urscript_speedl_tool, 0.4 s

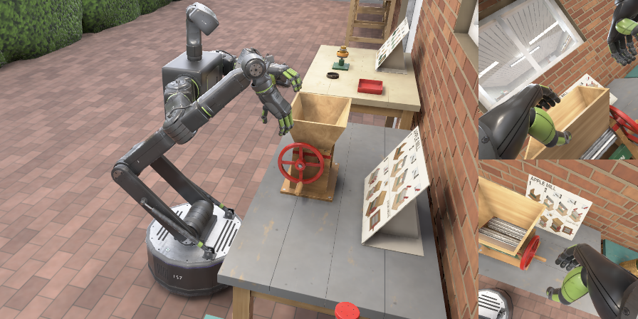R 128 588 1283, -12 94 33, 90 24 -35, 50, tips 15 14 124, 21 80 125, 4 80 125, -13 80 122, -28 82 109. L 194 570 1529, 49 79 -37, -64 62 46, 63, tips 15 -8 124, 21 -85 125, 4 -85 125, -13 -86 122, -27 -88 109. Base. Camera 925, 1 49 87, 100 -2 0

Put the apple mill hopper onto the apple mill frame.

speedl(in_tool([-0.001, -0.001, 0.000, 0.00, 0.00, 0.00]), a=5) # right
rq_move(121) # right
set_thumb([0.000, 0.000, 0.000]) # right
set_index([0.000, 0.000, 0.000]) # right
set_middle([0.000, 0.000, 0.000]) # right
set_ring([0.000, 0.000, 0.000]) # right
set_little([0.000, 0.000, 0.000]) # right
speedl(in_tool([0.039, -0.028, -0.161, -0.36, -0.05, -0.16]), a=5) # left
rq_move(90) # left
set_thumb([0.000, 0.000, 0.000]) # left
set_index([0.000, 0.000, 0.000]) # left
set_middle([0.000, 0.000, 0.000]) # left
set_ring([0.000, 0.000, 0.000]) # left
set_little([0.000, 0.000, 0.000]) # left
set_base([0.000, 0.000, 0.000])
